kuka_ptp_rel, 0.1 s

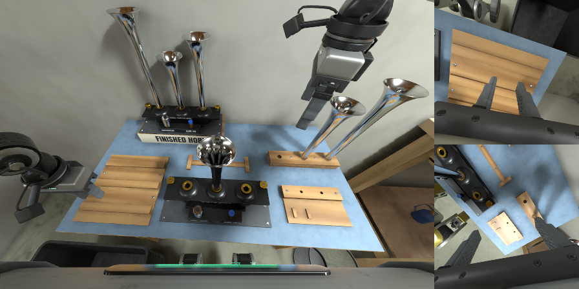R joints 112 52 -92 115 -71 98 -1, 377 -196 317, 0 1 -100, 91 -42 0, 99. L joints 98 97 -120 132 -106 74 -141, 263 364 98, 0 0 -100, -2 100 0, 36. Torso joints 459. Base. Head 0 52. Camera 116 0 517, 62 0 -78, 0 -100 0

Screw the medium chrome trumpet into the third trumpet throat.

R: PTP_REL {A1 -0.87, A2 2.44, A3 0.82, A4 -2.89, A5 -1.47, A6 1.77, A7 -14.26}
